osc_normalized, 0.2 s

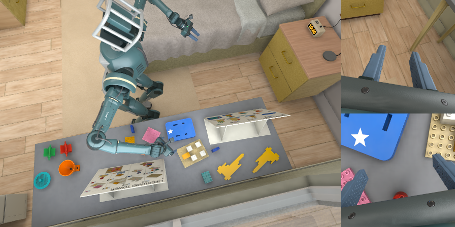R 344 -455 57, 29 37 -88, 78 -63 0, 105. L 462 319 178, 80 -17 -57, -20 -98 1, 39. Base. Camera 403 -700 1256, -6 36 -93, 99 11 -2

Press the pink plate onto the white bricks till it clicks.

[-0.266, 0.114, -0.011, -0.046, 0.029, 0.183, -1.00, 0.000, 0.000, 0.000, 0.000, 0.000, 0.000, 0.29, 0.000, 0.000, 0.000]
